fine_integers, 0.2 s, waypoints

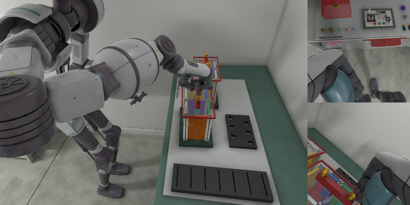R 631 -164 1112, 14 3 -99, 96 24 14, 0, tips 30 54 100, 26 59 153, 9 54 93. L 235 135 776, -56 -51 -66, -69 -16 71, 0, tips 30 -55 100, 26 -60 154, 8 -54 93. Base. Camera 600 -828 1635, -17 74 -65, 98 16 -7
63051,-16401,111191,18803,23976,1717,0,2984,5364,10013,2589,5917,15339,865,5449,9319,23509,13517,77642,19073,-12877,-2496,0,2967,-5486,9961,2583,-5953,15356,842,-5396,9327,0,0,0

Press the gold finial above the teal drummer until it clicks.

63030,-16498,110491,18804,23976,1722,0,2993,5509,9937,2574,6048,15364,868,5447,9306,23514,13512,77639,19073,-12876,-2497,0,2969,-5512,9931,2583,-5864,15358,840,-5388,9328,-1,11,0
